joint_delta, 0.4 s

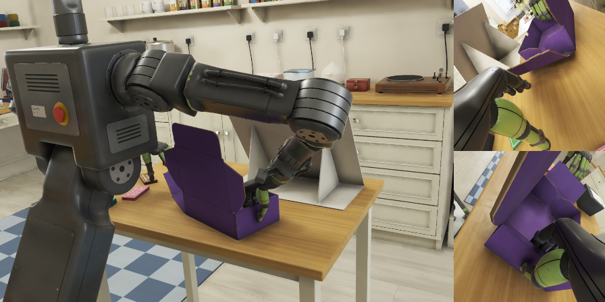R joints 45 80 -83 116 111 -36 -74, 296 -252 842, 3 8 -100, 12 99 8, 4, tips 15 39 123, 21 59 125, 4 58 124, -12 56 121, -28 56 109. L joints 48 65 -78 108 117 -33 -69, 378 165 865, 7 -27 -96, -20 94 -28, 86, tips 15 3 126, 21 -98 127, 4 -100 126, -12 -102 122, -28 -101 104. Torso joints 473. Base. Camera -545 -831 1335, 75 59 -29, 60 -80 -8

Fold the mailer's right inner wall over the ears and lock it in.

R497497498497500504498496t500519492i499487495m501496498r501496498l500499500 L498486493508469516530497t500501499i500501499m500503500r500505500l501504503 B500500500
